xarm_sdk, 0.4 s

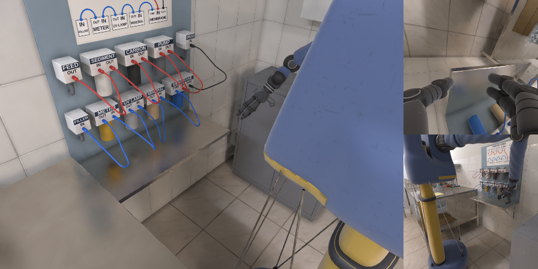R 624 -393 890, 29 57 -77, -26 82 51, 68, tips 0 -46 177, 15 44 178, -15 44 178. Base. Camera -124 678 1644, 58 -58 -57, -69 -73 4
arm.set_servo_cartesian([624.1, -393.2, 889.6, 146.8, 22.6, -176.5])
arm.set_gripper_position(378)
arm.move_thumb(0.0, -46.1, 176.6)
arm.move_index(15.2, 44.2, 178.4)
arm.move_middle(-15.2, 44.2, 178.2)
base.move(0.0, 0.0, 0.0)

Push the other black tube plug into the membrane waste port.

arm.set_servo_cartesian([556.1, -365.9, 863.9, 152.0, 25.4, -175.9])
arm.set_gripper_position(535)
arm.move_thumb(0.0, -62.8, 176.6)
arm.move_index(15.2, 61.6, 178.4)
arm.move_middle(-15.2, 61.6, 178.2)
base.move(-0.1, 0.0, 0.0)
